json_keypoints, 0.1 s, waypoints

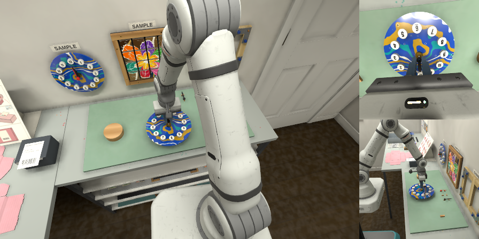R 488 135 89, 0 0 -100, -11 99 0, 13. Base. Head -7 53. Camera -3 141 748, 59 -7 -80, -12 -99 0
{"arm": {"points": [488.2, 135.4, 208.7, 490.0, 119.2, 88.7, 486.3, 151.8, 88.7]}, "base": [0.0, 0.0, 0.000], "head": [-0.118, 0.930]}

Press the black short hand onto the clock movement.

{"arm": {"points": [488.0, 135.5, 197.4, 488.6, 125.6, 77.4, 486.5, 145.5, 77.4]}, "base": [-0.2, 0.0, 0.000], "head": [-0.117, 0.929]}
